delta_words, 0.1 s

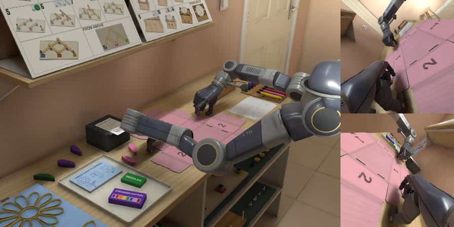R 147 718 1441, -29 95 -10, -66 -28 -70, 30, tips 16 16 107, 16 78 108, 6 44 74, -10 40 66, -22 39 60. L -31 718 1207, 2 95 30, -51 27 -82, 30, tips 16 -16 107, 16 -78 108, 6 -44 74, -10 -40 66, -22 -39 60. Base. Camera 727, 1 44 90, 100 -2 0

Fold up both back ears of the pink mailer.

R left 1 down 9 tipaway 0 close 1t500500500i499500500m500500500r500500500l500500500 L down 8 away 2 tipaway 0 close 1t500500500i499500500m500500500r500500500l500500500 B500500500
